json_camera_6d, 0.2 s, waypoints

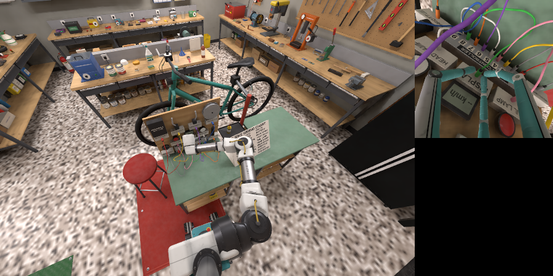R -149 33 1218, -8 7 99, -91 41 -10, 16, tips 0 -29 200, 6 3 199, -6 4 200. Base. Camera 1167, -1 -59 -81
{"arm": {"position": [-0.149, 0.033, 1.218], "rotation": [0.417, 0.908, -0.031, -0.905, 0.412, -0.103], "gripper": 0.016, "thumb": [0.000, -0.029, 0.200], "index": [0.006, 0.003, 0.199], "middle": [-0.006, 0.004, 0.200]}, "base": [0.000, 0.000, 0.000]}

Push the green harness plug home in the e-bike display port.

{"arm": {"position": [-0.150, 0.032, 1.218], "rotation": [0.417, 0.908, -0.029, -0.905, 0.412, -0.102], "gripper": 0.015, "thumb": [0.000, -0.028, 0.199], "index": [0.005, 0.003, 0.199], "middle": [-0.006, 0.003, 0.200]}, "base": [0.000, 0.000, 0.000]}
